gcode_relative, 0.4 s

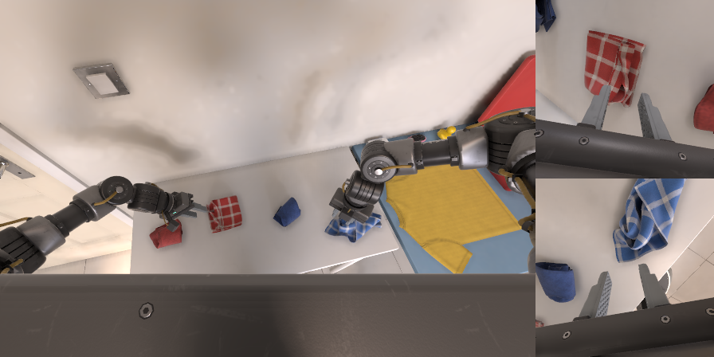R 392 -244 892, 0 0 -100, -55 -84 0, 38. L 431 247 839, 14 -50 -85, -23 82 -52, 38. Base. Head 0 60. Camera 117 0 1621, 50 0 -87, 0 -100 0

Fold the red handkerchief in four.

T2 G91 G1 X-0.9 Y2.7 Z5.6 A1.1 B0.1 C0.0 S38.3
